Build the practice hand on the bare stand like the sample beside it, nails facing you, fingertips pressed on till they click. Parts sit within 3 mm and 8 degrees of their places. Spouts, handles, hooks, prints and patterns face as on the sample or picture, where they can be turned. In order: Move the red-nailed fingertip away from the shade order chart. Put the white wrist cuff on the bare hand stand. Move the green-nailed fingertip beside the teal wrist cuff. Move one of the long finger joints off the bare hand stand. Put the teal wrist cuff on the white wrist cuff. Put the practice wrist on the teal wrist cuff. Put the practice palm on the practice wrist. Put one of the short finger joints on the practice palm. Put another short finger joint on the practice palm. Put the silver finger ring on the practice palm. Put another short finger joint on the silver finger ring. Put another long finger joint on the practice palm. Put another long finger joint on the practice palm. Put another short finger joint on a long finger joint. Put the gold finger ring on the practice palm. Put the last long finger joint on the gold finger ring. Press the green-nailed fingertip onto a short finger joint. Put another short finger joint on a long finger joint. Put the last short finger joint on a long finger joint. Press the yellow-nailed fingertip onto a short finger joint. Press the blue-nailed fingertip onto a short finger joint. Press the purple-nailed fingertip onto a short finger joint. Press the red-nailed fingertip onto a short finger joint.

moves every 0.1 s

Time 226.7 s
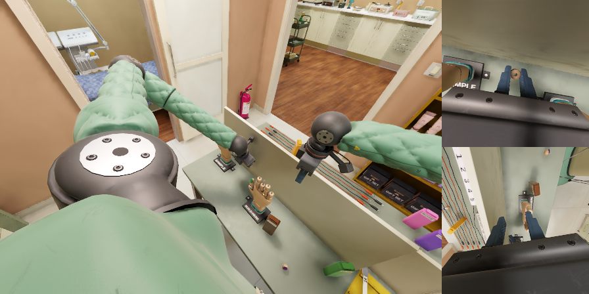C547 R569628337500600500434500425040e659554245 L536687397533591525560500420018e413565403 E553546

R551487483500491499500 L500445499
R553489482500490499500 L500443499
R553491482499490500500 L500444498
R552493483499491500500 L500445498
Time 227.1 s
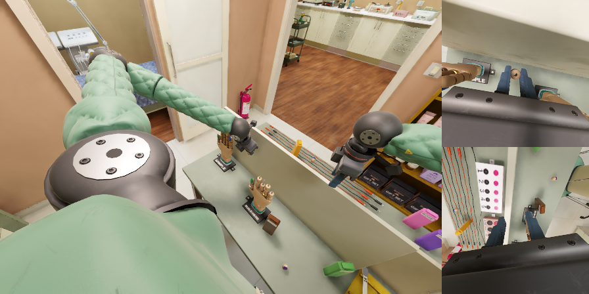C547 R595622330500600500447500415040e667549227 L536660398534591525560500420018e403558399 E553546

R553495483500491500500 L500445499
R553496482500491500500 L500445499
R552497482500491500500 L500446499
R553498482500491499500e506498469 L500445499e498496499
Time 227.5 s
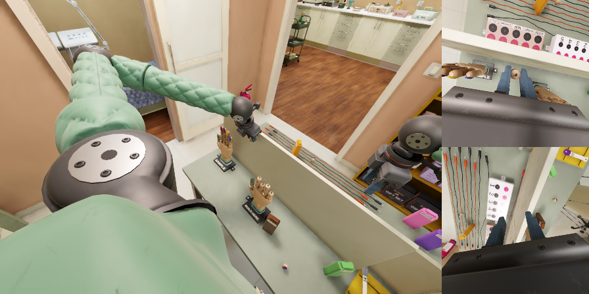C547 R618621323499600500459500409040e672549210 L536637398534591525560500420018e396555395 E553546

R553498482500491499500e505498470 L500447499e496493498
R552498483500491500500e504500473 L500456499e502494501
R554500483500490500500 L500466500
R553504482500490500500 L504478503501503500500
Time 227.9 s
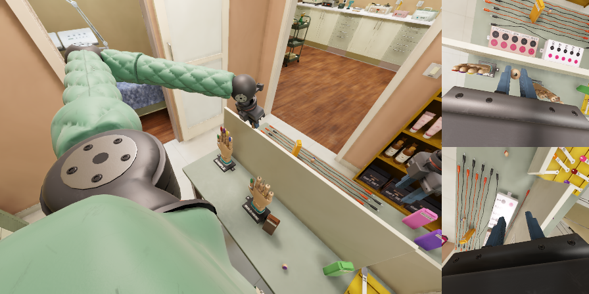C547 R641621317500600500472500404040e674548195 L536619398533591525560500420018e392553393 E553546

R553505482500491499500 L511485509501508500500
R553508483500491499500 L518486516500513500500
R552512483500491500500 L524484522500518500500
R550516483500491500500e501507488 L526483517500519499500
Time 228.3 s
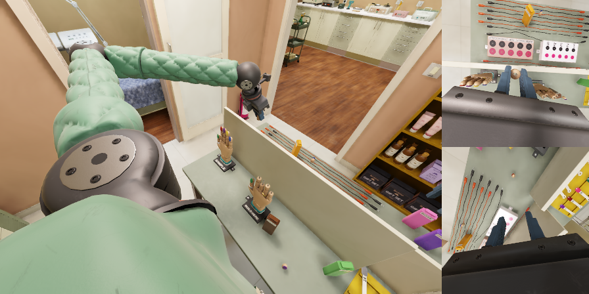C546 R663625310499600499486499401040e674551185 L543612405537591519545500411018e396552396 E553546

R549520483501490499500 L525485505500516499500e524496514
R546524484501490499500 L520489486500516500500e522495512
R544529484500491500500 L515492466501519500500e520496510
R539535485500491500500 L511498452501522500500e517499508
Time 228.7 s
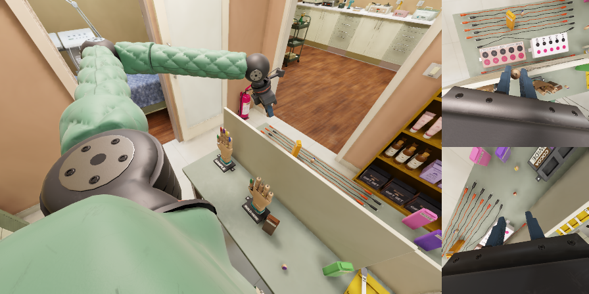C547 R683637303499600500500500400040e674555179 L552609401541591509520500402018e402551399 E553546

R535539487500491499500 L508503444500525500500e518500508
R530543489500491499500 L505509445499525500500e518501508
R526546491501491499500 L502514445499526500500e519502508
R522550492501491500500 L499521446500527500500e519503509
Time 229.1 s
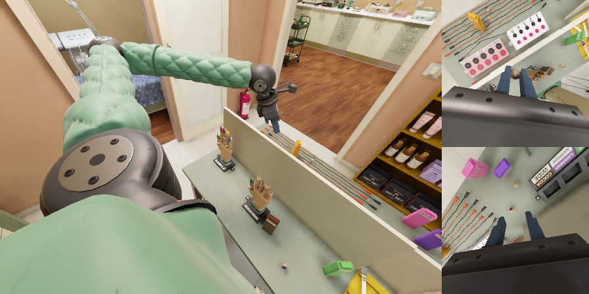C546 R697655299500600500514500401040e673563180 L554612378542591493482500402018e407551402 E553546

R517551494500491500500 L495527450500527500500e519504509
R513552495500490499500 L491532455499526500500
R509554495500490499500 L487537459499527500500
R506552496500491499500 L484540466500526500500
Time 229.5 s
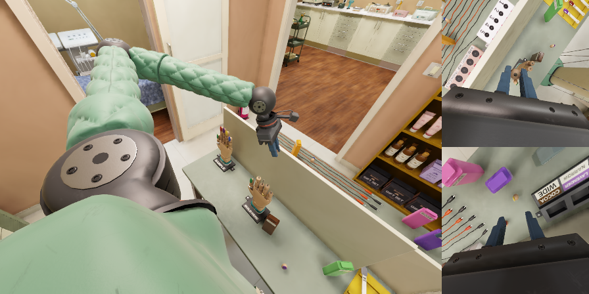C547 R703678297500600500528500404040e672574184 L551626359536591477445500416018e411553404 E553546

R503549497501492500500 L482540471500525500500
R501540499501493500500 L484535478500521500500
R501528498 L488527485500516500500
R500514499 L492519491500509500500
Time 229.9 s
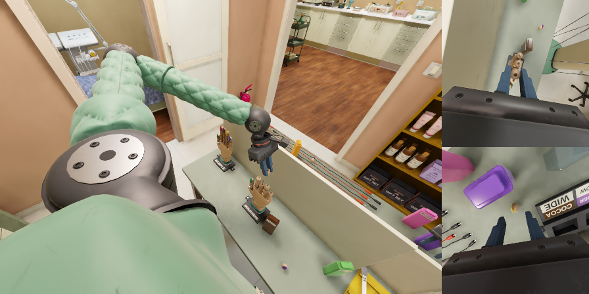C547 R704696297499600500537500407040e670584188 L545642350527590467422500437018e414557405 E553546

R500505498 L496516495500504500500e513502505
R499500498 L499511498
hold
hold
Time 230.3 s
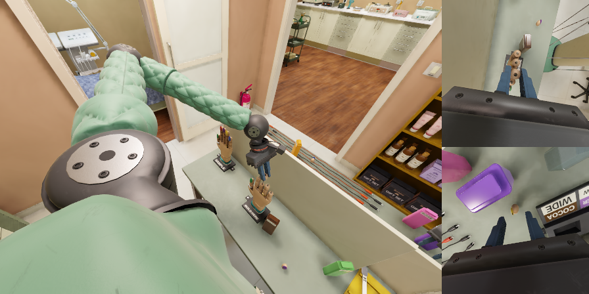C547 R704697297500600500537500407040e670584188 L544647349526590466420500440018e415557406 E553546

hold
hold
R500505499500498500500 L500503498
R499511499500497500500 L500507497
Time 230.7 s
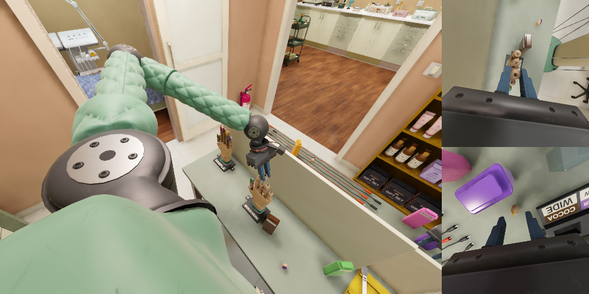C546 R705698297500600500538500408040e670585189 L544647349526590466420500440018e416558406 E553546

R499515499500498500500 L500508497
R500517499 L499509498
R500518499 L499513499
R499518499 L500517498501500500500
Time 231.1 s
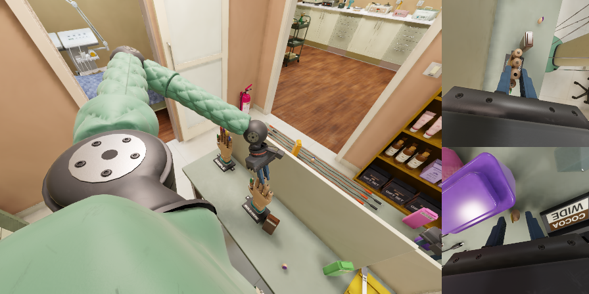C547 R704706297500600500540500408040e668589191 L544652349526590466420500440018e417559406 E553546

R500515499 L500516498
R500511498 L499512499
R500505498 L499505499
R499501498
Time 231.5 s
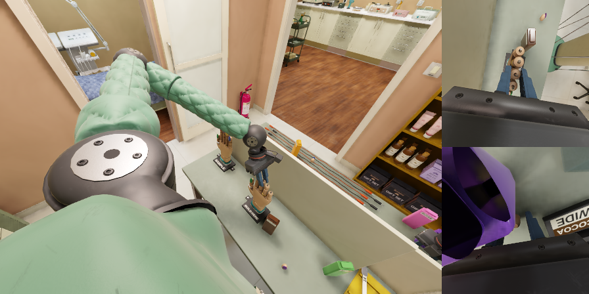C547 R704712297500600500540500408040e667593193 L544658349526591466420500440018e419561407 E553546

hold
hold
R500499499500500500460 L500500498500500500520
hold
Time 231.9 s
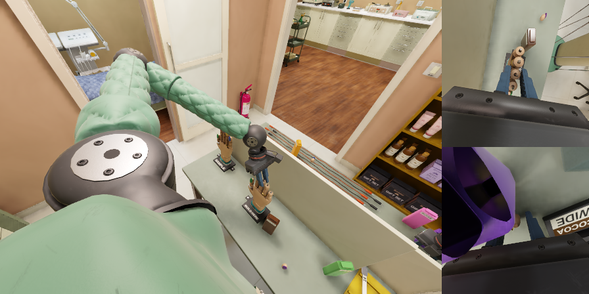C546 R705712297500600500540500408040e667593193 L544658349526591467420501440031e419561407 E553546

hold
hold
hold
hold
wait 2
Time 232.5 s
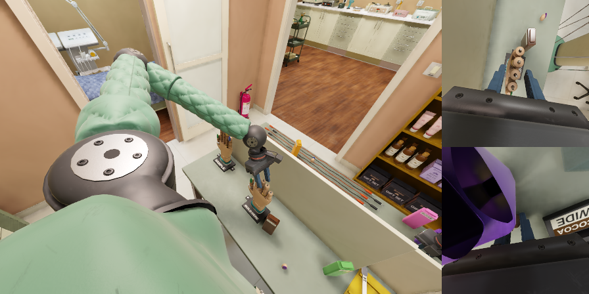C547 R704712297500600500540500408018e667593193 L544658349526591467420500440038e419561407 E553546

L500497498
L500490498
R499497498 L499480498500501501500
R496490496e501495505 L499467499502504502500
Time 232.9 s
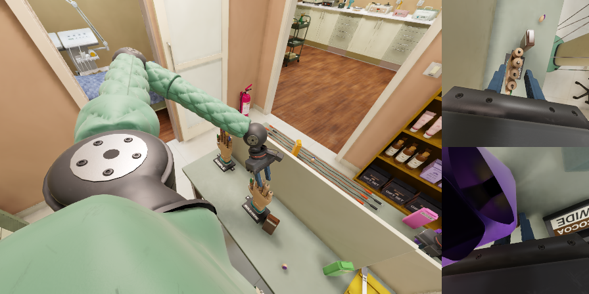C547 R704712297500600500540500408018e667592193 L544654348525591466420500440038e418560406 E553546

R494480494500499500500e503489499 L501456501504507502500
R494468494500497500500 L504451504505511503500
R494458495500495500500 L509451509507514504500
R494451498500491500500 L516456515508515504500e532483512
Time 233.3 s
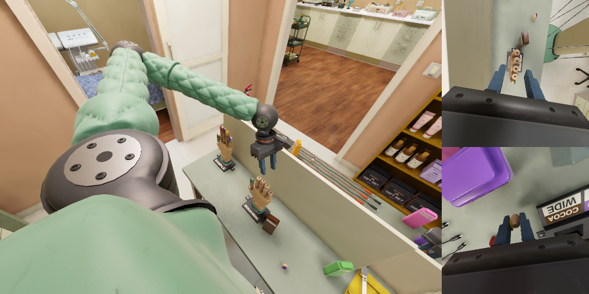C546 R702700295500600500543500410018e670584187 L546635351516594470412501453038e420555407 E553546

R493445501500488500500 L523460521508516504500
R490444502500487500500 L528466526508516504500
R486445503500487501500 L531473529508516503500
R481446504500487501500 L534478532509516502500
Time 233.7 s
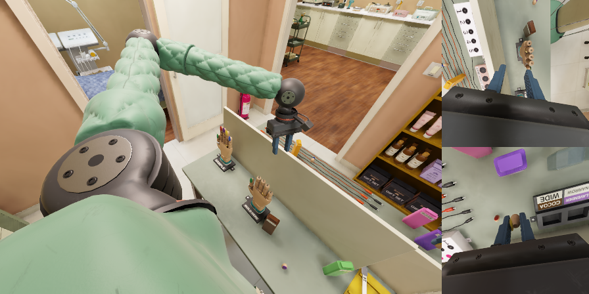C547 R697676297501600500559500420018e672572181 L557620363505598479403500475038e434548412 E553546

R477449506500487500500e503477502 L534485532509515502500e547488508
R473451507500487500500 L536489532509515501500e546489507
R469451508500487500500 L538491534509515500500e547490505
R464457509500487501500 L536495532509514500500
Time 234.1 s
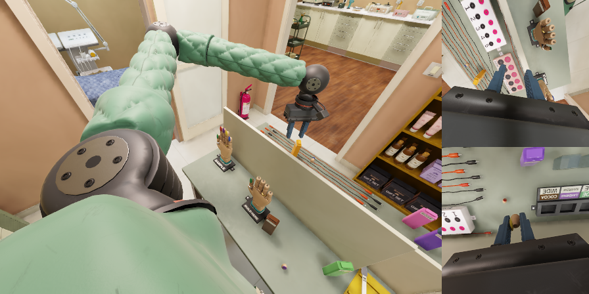C547 R686656300501600500574500433018e673562178 L573616377500600491400500498038e451543414 E553546

R461461511499487501500 L532497529508513499500
R459464513499487500500 L524498521506510499500
R455467514500486500500 L515499515504506499500
R453471513500487501500 L506499506502503499500
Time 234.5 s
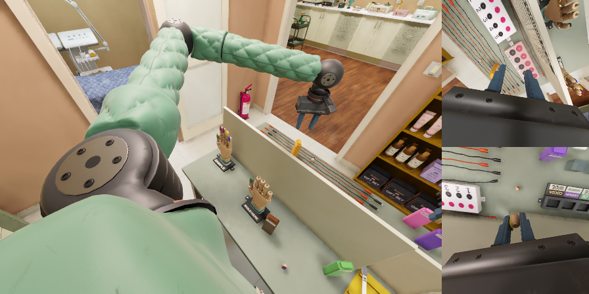C547 R668640306501600500586499449018e673555182 L583615388499600499401500513038e460542415 E553546

R451474513500487501500e500491523
R450477514500487500500e500490527 L500498498501500500500
R450480515500487500500
R449483515500487501500
